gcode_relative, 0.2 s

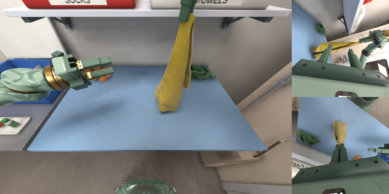R 494 -92 1181, 4 -2 -100, -66 75 -4, 3. L 483 120 1053, 41 -91 0, -46 -20 87, 51. Base. Head 0 50. Camera 206 0 1230, 64 0 -77, 0 -100 0

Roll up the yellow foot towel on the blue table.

T1 G91 G1 X0.2 Y0.0 Z13.4 A0.8 B1.0 C-10.6 S0.0
